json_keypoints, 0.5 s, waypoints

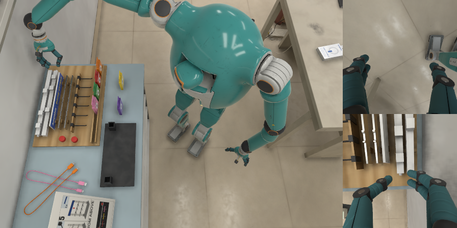R 395 -663 861, 20 17 -97, 64 -77 0, 32, tips 0 -25 146, 12 24 147, -12 24 147. L 29 364 351, 0 0 -100, 2 -100 0, 126, tips 0 75 145, 12 -74 147, -12 -74 147. Base. Camera 613 234 1916, -33 -23 -92, -62 79 3
{"right": {"points": [370.7, -682.8, 977.1, 378.4, -643.1, 861.3, 411.3, -682.7, 861.3], "thumb": [0.0, -25.0, 145.6], "index": [11.5, 23.7, 146.6], "middle": [-11.5, 23.5, 146.8]}, "left": {"points": [28.6, 364.2, 471.2, 30.9, 291.0, 351.2, 27.4, 437.1, 351.1], "thumb": [0.0, 75.1, 145.5], "index": [11.5, -74.0, 146.6], "middle": [-11.5, -74.0, 146.6]}, "base": [0.0, 0.0, 0.000]}

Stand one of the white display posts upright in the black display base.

{"right": {"points": [355.7, -697.0, 946.6, 363.4, -657.1, 830.7, 396.3, -697.5, 830.7], "thumb": [0.0, -25.1, 145.8], "index": [11.5, 23.6, 146.5], "middle": [-11.5, 23.5, 146.3]}, "left": {"points": [28.6, 363.8, 471.1, 30.9, 290.6, 351.2, 27.4, 436.7, 351.0]}, "base": [-0.1, 0.0, 0.000]}
